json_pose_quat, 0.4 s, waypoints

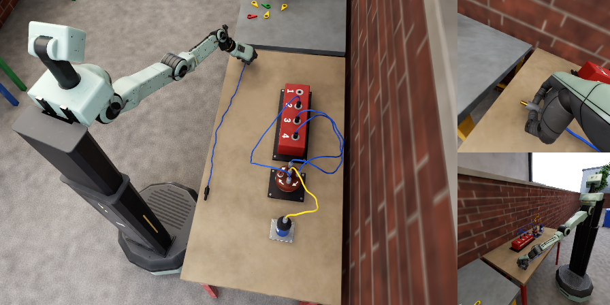R 874 -221 880, 26 3 -96, 20 -98 2, 5, tips 22 38 128, 25 70 131, 8 54 76, -13 51 68. Base. Camera -394 -768 2345, 42 24 -88, 41 -91 -6
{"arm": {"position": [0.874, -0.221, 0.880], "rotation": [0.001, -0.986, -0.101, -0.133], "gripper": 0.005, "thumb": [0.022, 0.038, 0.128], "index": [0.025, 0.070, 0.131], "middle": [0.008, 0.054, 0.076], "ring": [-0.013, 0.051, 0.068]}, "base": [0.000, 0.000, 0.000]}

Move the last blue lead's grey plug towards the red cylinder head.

{"arm": {"position": [0.874, -0.226, 0.880], "rotation": [0.000, -0.986, -0.100, -0.133], "gripper": 0.000, "thumb": [0.023, 0.047, 0.124], "index": [0.025, 0.061, 0.125], "ring": [-0.013, 0.051, 0.067]}}
